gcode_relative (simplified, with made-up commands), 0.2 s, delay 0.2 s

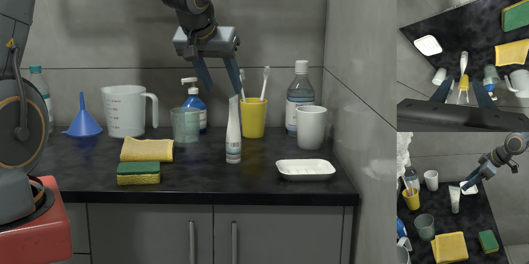R 522 409 203, 47 43 -77, -67 74 0, 60. Camera 59 -587 416, 36 89 -28, 93 -38 -2

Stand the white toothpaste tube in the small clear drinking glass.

G91 G1 X16.1 Y13.9 Z-24.7 A0.0 B-0.1 C0.3 S60.0
